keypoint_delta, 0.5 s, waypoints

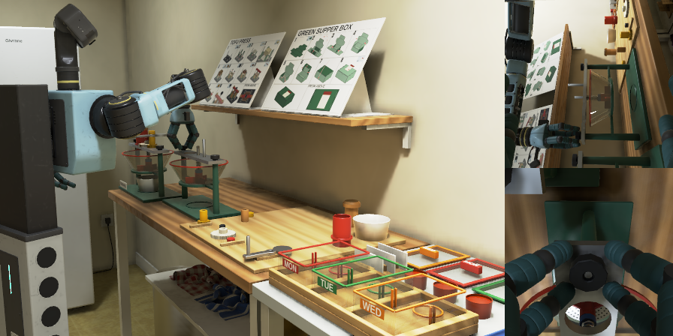R -253 237 1980, 0 100 -1, 87 0 50, 22, tips 19 -19 131, 19 19 131, -19 19 131, -19 -19 131. L -637 293 1852, 88 -3 -48, 4 100 1, 112, tips 19 66 131, 19 -66 131, -19 -66 131, -19 66 131. Base. Camera 448, 0 16 99, 100 1 0

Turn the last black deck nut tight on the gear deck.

R500500500537500488463500512t500504500i500495500m500495500r500504500 L501500500499500500499500499 B500500500
